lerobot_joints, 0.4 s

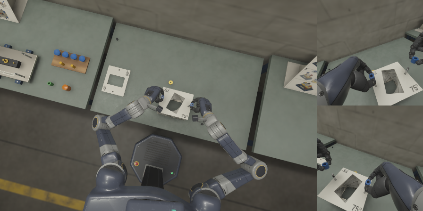R joints 48 81 -71 108 66 -72 67, 505 -89 300, 1 42 -91, 100 0 1, 5, tips 15 33 124, 16 59 125, 7 45 62, -10 43 56, -22 42 51. L joints 36 62 -51 109 52 -91 56, 503 87 298, 0 -42 -91, -100 0 0, 4, tips 16 -35 124, 16 -61 125, 7 -45 63, -10 -43 55, -22 -42 51. Torso joints 604. Base. Camera 345 69 1278, 11 2 -99, 25 -97 0
{"right_j1.pos": 47.5, "right_j2.pos": 81.3, "right_j3.pos": -71.0, "right_j4.pos": 108.4, "right_j5.pos": 66.3, "right_j6.pos": -72.0, "right_j7.pos": 66.6, "right_grip.pos": 5, "right_thumb_x.pos": 15.2, "right_thumb_y.pos": 32.5, "right_thumb_z.pos": 124.2, "right_index_x.pos": 15.7, "right_index_y.pos": 59.4, "right_index_z.pos": 125.2, "right_middle_x.pos": 6.7, "right_middle_y.pos": 45.2, "right_middle_z.pos": 62.5, "right_ring_x.pos": -10.4, "right_ring_y.pos": 42.5, "right_ring_z.pos": 56.0, "right_little_x.pos": -22.0, "right_little_y.pos": 41.8, "right_little_z.pos": 50.9, "left_j1.pos": 36.0, "left_j2.pos": 61.9, "left_j3.pos": -51.4, "left_j4.pos": 108.5, "left_j5.pos": 51.7, "left_j6.pos": -91.3, "left_j7.pos": 55.9, "left_grip.pos": 4, "left_thumb_x.pos": 16.2, "left_thumb_y.pos": -34.5, "left_thumb_z.pos": 124.0, "left_index_x.pos": 15.9, "left_index_y.pos": -61.4, "left_index_z.pos": 125.2, "left_middle_x.pos": 6.5, "left_middle_y.pos": -45.0, "left_middle_z.pos": 63.1, "left_ring_x.pos": -10.2, "left_ring_y.pos": -43.4, "left_ring_z.pos": 55.4, "left_little_x.pos": -21.9, "left_little_y.pos": -42.0, "left_little_z.pos": 50.5, "t1.pos": 603.7, "forward.pos": 0.0, "left.pos": 0.0, "turn_left.pos": 0.0}

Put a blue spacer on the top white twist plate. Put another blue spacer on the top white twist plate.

{"right_j1.pos": 47.8, "right_j2.pos": 81.4, "right_j3.pos": -70.8, "right_j4.pos": 109.0, "right_j5.pos": 66.4, "right_j6.pos": -72.2, "right_j7.pos": 66.8, "right_grip.pos": 0, "right_thumb_x.pos": 15.8, "right_thumb_y.pos": 42.0, "right_thumb_z.pos": 120.8, "right_index_x.pos": 17.7, "right_index_y.pos": 50.1, "right_index_z.pos": 122.2, "right_middle_x.pos": 6.7, "right_middle_y.pos": 45.2, "right_middle_z.pos": 62.4, "right_ring_x.pos": -10.6, "right_ring_y.pos": 42.7, "right_ring_z.pos": 55.8, "right_little_x.pos": -21.5, "right_little_y.pos": 41.5, "right_little_z.pos": 51.4, "left_j1.pos": 36.2, "left_j2.pos": 61.9, "left_j3.pos": -51.3, "left_j4.pos": 109.1, "left_j5.pos": 51.8, "left_j6.pos": -91.7, "left_j7.pos": 56.2, "left_grip.pos": 0, "left_thumb_x.pos": 17.4, "left_thumb_y.pos": -43.6, "left_thumb_z.pos": 121.2, "left_index_x.pos": 17.4, "left_index_y.pos": -52.6, "left_index_z.pos": 123.0, "left_middle_x.pos": 6.5, "left_middle_y.pos": -45.1, "left_middle_z.pos": 63.1, "left_ring_x.pos": -10.4, "left_ring_y.pos": -43.7, "left_ring_z.pos": 55.2, "left_little_x.pos": -21.4, "left_little_y.pos": -42.0, "left_little_z.pos": 50.5, "t1.pos": 603.7, "forward.pos": 1.7, "left.pos": 0.0, "turn_left.pos": 0.0}
